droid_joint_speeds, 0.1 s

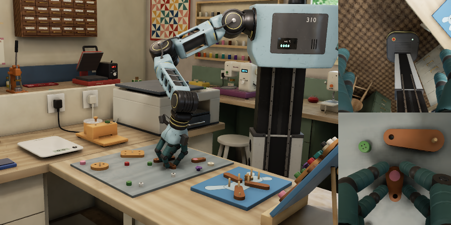R joints 11 67 -38 96 -123 87 72, 333 -452 30, -25 -21 -94, -65 76 0, 12, tips 19 -14 131, 19 14 131, -19 18 132, -19 -17 131. L joints 110 39 -83 110 -69 103 -16, 396 113 414, 0 0 -100, 0 -100 0, 112, tips 19 66 131, 19 -66 131, -19 -66 131, -19 66 131. Torso joints 868. Base. Camera 1587 -415 455, -98 -3 -21, -3 100 2

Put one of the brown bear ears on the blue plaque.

[0.00, 0.00, 0.00, 0.00, 0.00, 0.00, 0.00, 0.96, 0.000, 0.011, 0.000, 0.000, -0.014, 0.000, 0.000, 0.000, 0.000, 0.000, 0.000, 0.000, 0.00, 0.00, 0.00, 0.00, 0.00, 0.00, 0.00, 0.00, 0.000, 0.000, 0.000, 0.000, 0.000, 0.000, 0.000, 0.000, 0.000, 0.000, 0.000, 0.000, 0.000, 0.000, 0.000, 0.00]
